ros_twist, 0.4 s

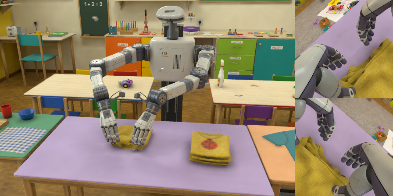R 717 -236 60, -8 19 -98, 94 34 -1, 56, tips 15 11 125, 21 82 125, 4 82 125, -13 83 122, -28 85 110. L 725 -122 60, -9 -18 -98, -94 34 2, 55, tips 15 -12 124, 21 -82 125, 4 -82 125, -13 -83 121, -28 -85 109. Camera 1933 89 752, -92 -13 -37, -13 99 -1

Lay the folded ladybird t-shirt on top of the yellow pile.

right_twist: {linear: {x: -0.002, y: 0.000, z: -0.057}, angular: {x: -0.02, y: 0.05, z: 0.00}}
right_gripper: {position: 0.056}
right_thumb: {thumb_x: 0.000, thumb_y: 0.000, thumb_z: 0.000}
right_index: {index_x: 0.000, index_y: 0.000, index_z: 0.000}
right_middle: {middle_x: 0.000, middle_y: 0.000, middle_z: 0.000}
right_ring: {ring_x: 0.000, ring_y: 0.000, ring_z: 0.000}
right_little: {little_x: 0.000, little_y: 0.000, little_z: 0.000}
left_twist: {linear: {x: -0.003, y: 0.000, z: -0.057}, angular: {x: 0.01, y: 0.04, z: 0.00}}
left_gripper: {position: 0.056}
left_thumb: {thumb_x: 0.000, thumb_y: 0.000, thumb_z: 0.000}
left_index: {index_x: 0.000, index_y: 0.000, index_z: 0.000}
left_middle: {middle_x: 0.000, middle_y: 0.000, middle_z: 0.000}
left_ring: {ring_x: 0.000, ring_y: 0.000, ring_z: 0.000}
left_little: {little_x: 0.000, little_y: 0.000, little_z: 0.000}
